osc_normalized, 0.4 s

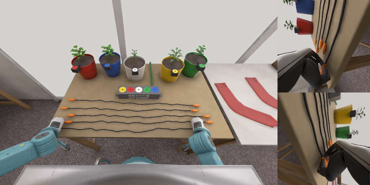R 315 -347 5, 0 -64 -77, 100 1 0, 2, tips 18 34 106, 18 58 108, 6 44 63. L 314 461 7, -1 64 -77, -100 -2 0, 2, tips 19 -35 105, 18 -59 107, 6 -44 63. Base. Head 0 54. Camera 135 0 592, 59 0 -81, 0 -100 0

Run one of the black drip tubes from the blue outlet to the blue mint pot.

[0.206, 0.105, 0.299, 0.398, -0.108, -0.104, 1.00, -0.010, -0.053, 0.033, -0.016, 0.045, 0.034, 0.000, 0.000, 0.000, 0.331, -0.135, 0.395, -0.391, -0.145, 0.128, 1.00, -0.009, 0.052, 0.033, -0.014, -0.051, 0.033, 0.000, 0.000, 0.000, 0.000, 0.000, 0.000, 0.000, 0.000]
